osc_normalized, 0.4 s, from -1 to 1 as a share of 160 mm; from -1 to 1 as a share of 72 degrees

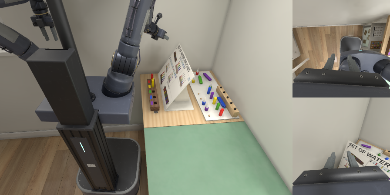R 464 -408 336, 61 -54 -59, -66 -75 0, 38. L 235 235 422, 0 -1 -100, 0 -100 1, 40. Base. Camera -671 -358 806, 74 6 -67, 6 -100 -2

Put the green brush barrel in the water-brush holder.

[0.118, -0.569, -0.063, 0.034, 0.060, 0.185, 0.31, 0.000, 0.000, 0.000, 0.000, 0.000, 0.000, 0.26, 0.000, 0.000, 0.000]
